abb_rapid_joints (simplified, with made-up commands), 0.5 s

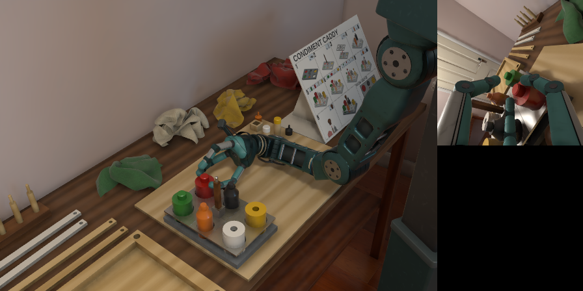R joints -15 14 63 120 -97 77, 374 326 114, -23 96 -17, 7 -16 -99, 45, tips 0 -29 153, 26 15 153, -30 17 153. Torso joints 665. Base. Camera -532 614 887, 76 -28 -59, -37 -93 -5
MoveAbsJ [-14.9,14.2,62.7,119.6,-96.5,76.7], v10, fine, tool0;
g_MoveTo 45.2;
Set_thumb [0.0,-28.7,152.7];
Set_index [25.8,14.9,152.8];
Set_middle [-29.6,17.1,152.9];
Set_torso [664.5];
Set_base [0.0,0.0,0.0];

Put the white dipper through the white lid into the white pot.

MoveAbsJ [-14.9,14.6,61.5,119.5,-96.9,76.0], v100, fine, tool0;
g_MoveTo 42.1;
Set_thumb [0.0,-29.2,153.1];
Set_index [25.4,14.4,152.9];
Set_middle [-26.4,15.5,152.4];
Set_torso [708.8];
Set_base [-0.2,0.0,0.0];
